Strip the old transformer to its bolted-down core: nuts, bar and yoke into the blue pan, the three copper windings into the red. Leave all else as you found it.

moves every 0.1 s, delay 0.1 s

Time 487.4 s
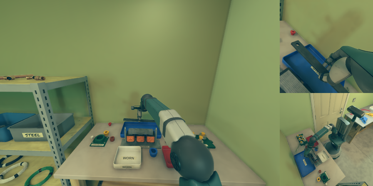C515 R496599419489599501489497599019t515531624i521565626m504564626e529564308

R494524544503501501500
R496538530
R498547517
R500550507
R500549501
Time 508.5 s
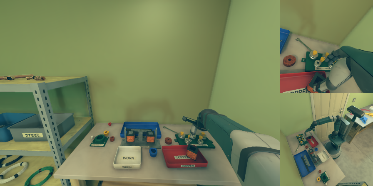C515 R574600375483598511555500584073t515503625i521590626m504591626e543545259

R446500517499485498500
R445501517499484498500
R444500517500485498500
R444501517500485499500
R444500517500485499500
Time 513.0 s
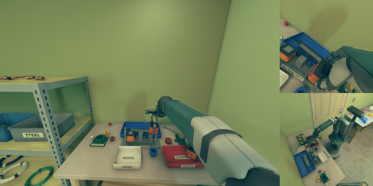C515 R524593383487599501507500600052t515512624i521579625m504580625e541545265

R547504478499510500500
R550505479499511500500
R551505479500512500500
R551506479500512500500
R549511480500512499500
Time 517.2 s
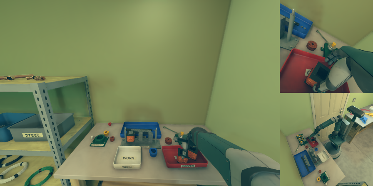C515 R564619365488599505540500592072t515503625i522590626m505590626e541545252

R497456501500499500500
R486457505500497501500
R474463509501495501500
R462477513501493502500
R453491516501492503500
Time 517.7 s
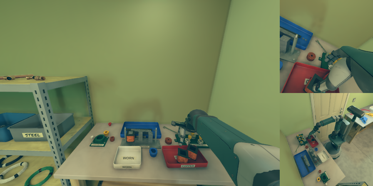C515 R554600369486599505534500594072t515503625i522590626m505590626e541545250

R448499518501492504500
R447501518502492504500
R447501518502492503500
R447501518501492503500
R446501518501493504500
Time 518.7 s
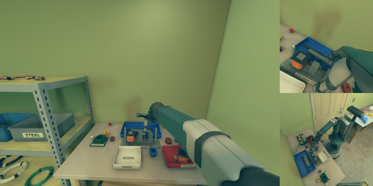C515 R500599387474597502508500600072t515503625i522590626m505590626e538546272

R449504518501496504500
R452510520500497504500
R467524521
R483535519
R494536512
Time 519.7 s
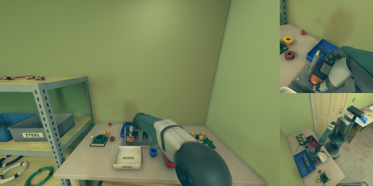C515 R481621399469595501503500600072t515503625i522590626m505590626e530552289

hold
hold
Rt500504500i499496500m499495500
hold
Rt500504500i500496500m500495500
Rt500504500i500496500m500495500
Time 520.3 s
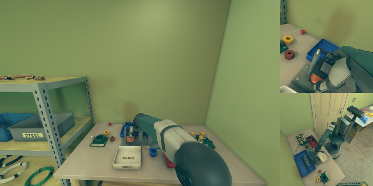C515 R481621399469595501503500600064t515507625i521587626m504585626e530552289

Ri500496500m500495500
Rt500504500i500496500m500498500
Rt500504500i500496500m500500499
Rt500504500i500495500
Rt500504500i500501500m500501500
Rt500502500i500498500m500499500
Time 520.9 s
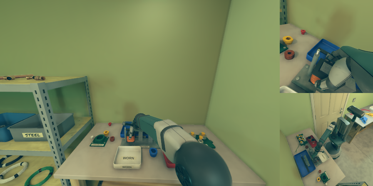C515 R481621399469595501503500600054t515513625i521582625m504582625e530552289

Rt500511499i500492499m500496500
Rt501519497i500486498m500493499
R500499500t501522496i499485498m500492499
R500493500t501523496i499484498m500491499
R500486500i499483498
R500475500
R500466499t502523496m501491498
R500459499
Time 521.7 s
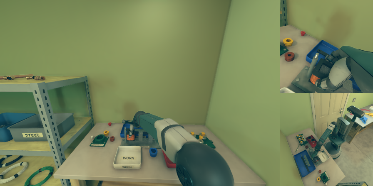C515 R481614399469595501503500600052t514514625i521581625m504581626e530552287

R500455496
R500458486501499500500
R502465475
R514477468500501500500
R529488467500503500500
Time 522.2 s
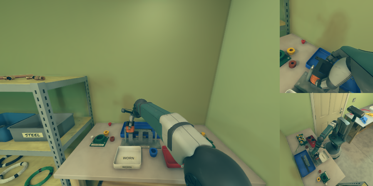C515 R482595392469595501502499600052t515514625i521581626m504581626e534548278

R542496474500506500500
R550501483499509500500
R554504488499510500500
R556504489500511499500
R557503489500511499500
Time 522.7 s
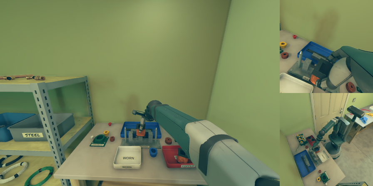C515 R505595381469595505516500599052t515514625i521581626m504581625e541545261

R557503489499512499500
R557504489499512500500t503523496
R557504488500513500500
R557508488500513499500
R553514489500512499500
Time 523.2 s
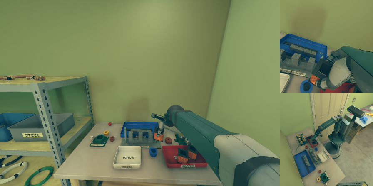C515 R533597375470595512538500593052t515514625i521581626m504581625e542545251

R542524493500509499500
R528531495499506499500
R516529498
R508521499500501500500
R503510500
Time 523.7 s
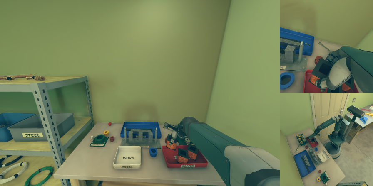C515 R548611372473595515549500587052t515514625i521581626m504581625e541545251

hold
R501499500500500500500
hold
R501500499
R501505499
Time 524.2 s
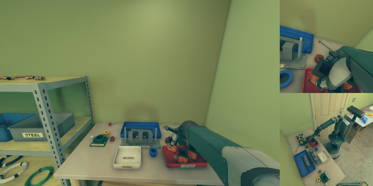C515 R549613372473595515549500587052t515514625i521581626m504581625e542545251

R500512500
R500520500
R500524500
R501523499
R501519500
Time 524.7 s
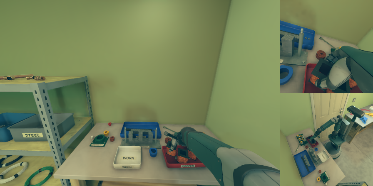C515 R549624372473595515549500587052t515514625i521581626m504581625e542545254

R500513500
R500508499
R500504499
hold
hold
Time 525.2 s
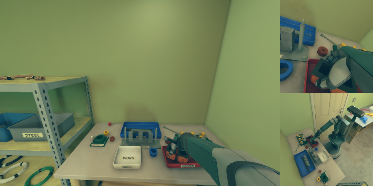C515 R549628372473595515549500587052t515514625i521581626m504581625e542545256

hold
R500499500t501512498i500492499m500496499
Rt500501500i500499500m500499500
Rt500498500i500502500m500502500
Rt500496500i500504500m500504500
Rt500490500i500510500m500510500
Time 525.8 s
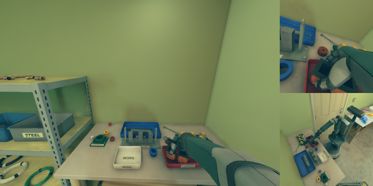C515 R549628372473595515549500587056t515511625i521582626m504583626e542545256

Rm500508500
Rt500495500i500505500m500505500
hold
hold
hold
R500494500
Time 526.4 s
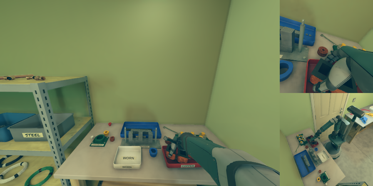C515 R549628372473595515549500587073t515503625i521591626m504591626e542545256

R500486500
R501479500
R501474499
R500468500
R500463500
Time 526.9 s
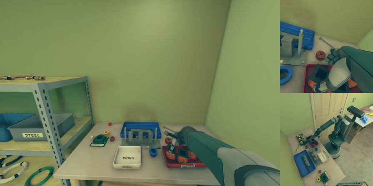C515 R549617372473595515549500587073t515503625i521591626m504591626e542545252

R500463500
R500468500
R500476500
R499483500
R499491500
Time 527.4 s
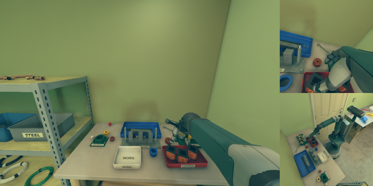C515 R549601372473595515549500587073t515503625i521591626m504591626e541545249

hold
hold
hold
hold
hold
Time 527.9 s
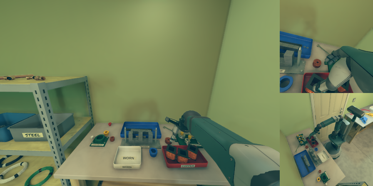C515 R549601372473595515549500587073t515503625i521591626m504591626e541545249

hold
hold
hold
hold
hold
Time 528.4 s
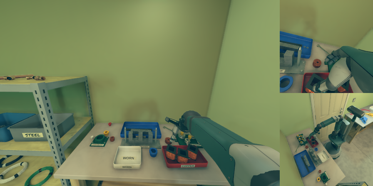C515 R549601372473595515549500587073t515503625i521591626m504591626e541545249

done
